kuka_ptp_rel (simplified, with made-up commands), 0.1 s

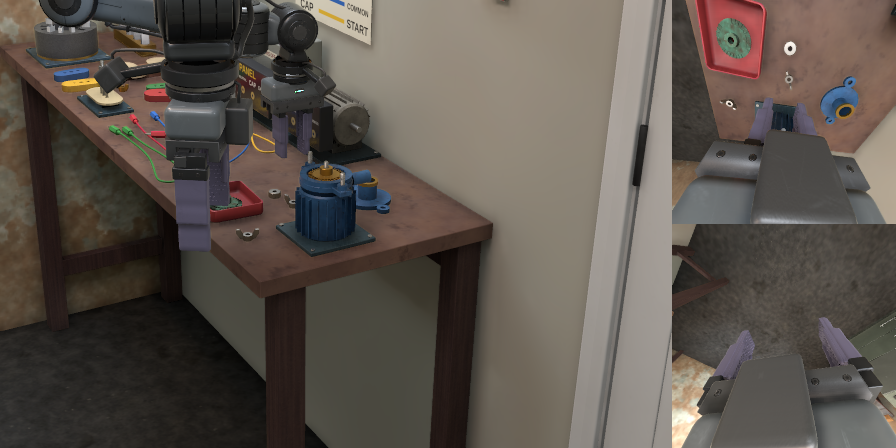R joints -34 98 14 101 -69 3 105, 363 -552 1175, 0 0 -100, 0 -100 0, 94. L joints -11 -1 -4 99 29 -87 98, 356 251 936, 0 0 -100, 84 55 0, 32. Torso joints 769. Base. Camera 557 -1520 1622, -6 90 -42, 100 8 1

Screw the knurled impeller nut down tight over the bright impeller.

R: PTP_REL {A1 -0.02, A2 0.03, A3 0.02, A4 0.06, A5 0.02, A6 0.02, A7 0.07}
L: PTP_REL {A1 -1.02, A2 -1.76, A3 5.32, A4 -1.24, A5 -5.65, A6 2.61, A7 0.10}
